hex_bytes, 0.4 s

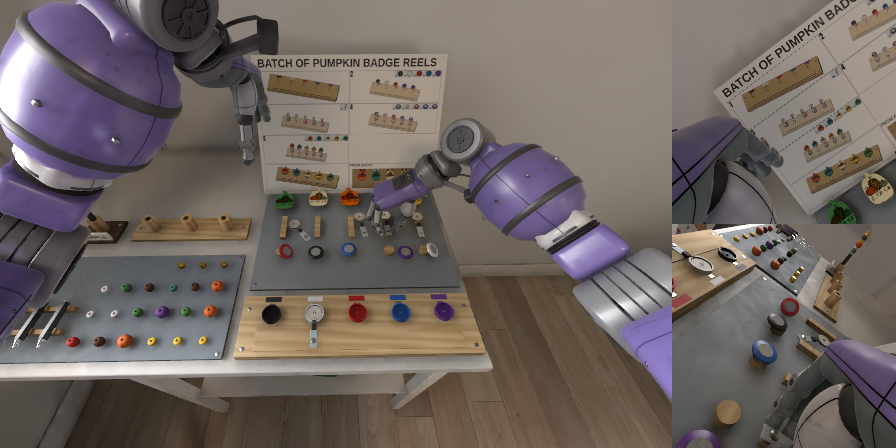R 110 453 370, 0 100 0, -100 0 -1, 9, tips 15 34 124, 24 57 126, 6 59 125, -10 40 61. L -126 241 386, 0 100 -1, 0 -1 -100, 96, tips 15 12 123, 21 -106 124, 4 -106 125, -13 -107 122. Base. Head 0 50. Camera 476, 0 77 64, 100 0 0

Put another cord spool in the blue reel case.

7FF7FC7A6800800800FFF80080080080080080080080080080080D7EF800800800800800800000800800800800800800800800800800800800800800800800800
